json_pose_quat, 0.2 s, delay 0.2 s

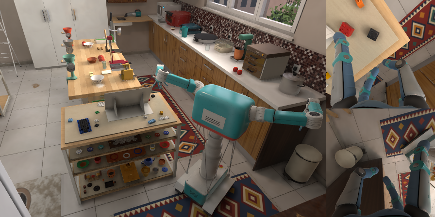R 422 -511 140, 1 1 -100, -8 100 0, 19, tips 0 -16 123, 92 0 112, 0 16 123, -96 0 109. L 90 747 124, -1 0 -100, 42 91 0, 15, tips 0 15 123, 90 0 114, 0 -14 123, -90 0 114. Base. Camera -1394 -552 1202, 64 53 -56, 66 -75 4
{"right": {"position": [0.422, -0.511, 0.140], "rotation": [0.005, -0.038, 0.999, 0.002], "gripper": 0.019, "thumb": [0.000, -0.016, 0.123], "index": [0.092, 0.000, 0.112], "middle": [0.000, 0.016, 0.123], "ring": [-0.096, 0.000, 0.109]}, "left": {"position": [0.090, 0.747, 0.124], "rotation": [0.004, -0.214, -0.977, 0.000], "gripper": 0.015, "thumb": [0.000, 0.015, 0.123], "index": [0.090, 0.000, 0.114], "middle": [0.000, -0.014, 0.123], "ring": [-0.090, 0.000, 0.114]}, "base": [0.000, 0.000, 0.000]}

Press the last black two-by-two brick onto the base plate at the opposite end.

{"right": {"index": [0.096, 0.000, 0.108], "middle": [0.000, 0.017, 0.124]}, "left": {"position": [0.045, 0.794, 0.078], "rotation": [0.006, -0.106, -0.994, -0.001], "gripper": 0.016, "index": [0.094, 0.000, 0.110], "ring": [-0.094, 0.000, 0.110]}}
